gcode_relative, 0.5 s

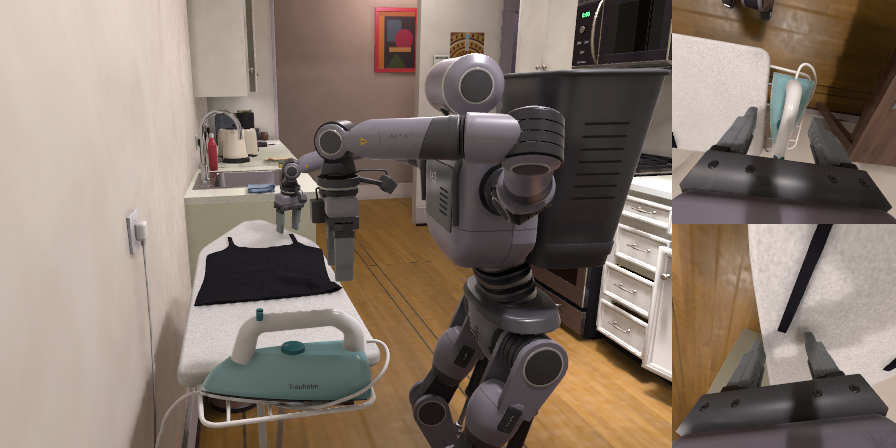R 521 -526 903, 9 -11 -99, 78 63 0, 56. L 423 397 1077, -1 1 -100, -8 100 1, 72. Camera 497 1227 1364, -8 -97 -25, -100 8 -1

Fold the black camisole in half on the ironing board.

T1 G91 G1 X2.4 Y19.0 Z-2.4
